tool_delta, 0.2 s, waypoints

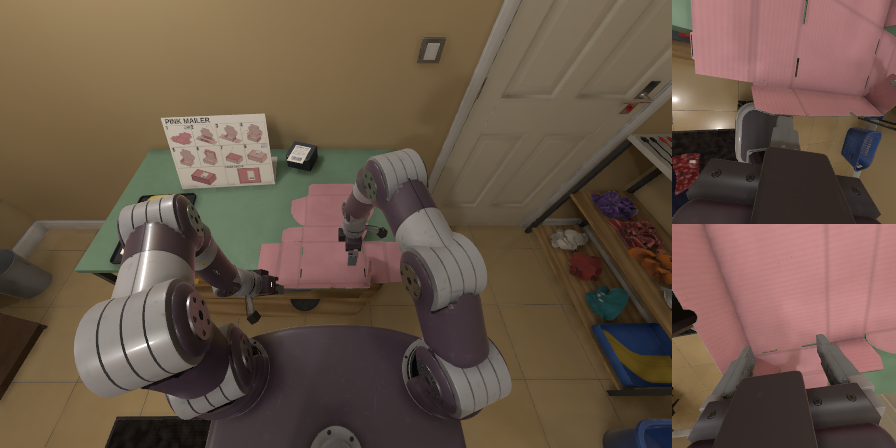R 53 772 426, -1 100 -1, -1 1 100, 88. L -180 783 288, 39 89 22, 92 -39 -4, 0. Base. Head 0 54. Camera 1608, 0 82 57, 100 0 0

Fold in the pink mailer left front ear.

R501494545500500499500 L488490523498503493500 B500500500
